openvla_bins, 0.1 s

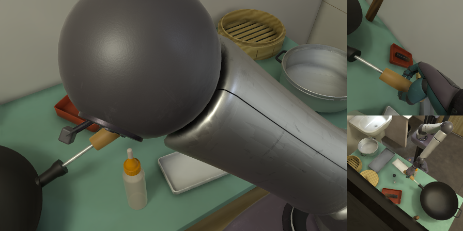R -132 25 776, 17 54 82, -53 -66 54, 34, tips 15 22 124, 23 70 125, 6 71 125, -10 43 56, -21 40 53. Base. Camera 1620, 1 -67 -74

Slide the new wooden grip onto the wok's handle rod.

121 133 128 127 129 128 50 128 128 128 128 128 128 128 128 128 128 128 128 128 128 128 128 128 128
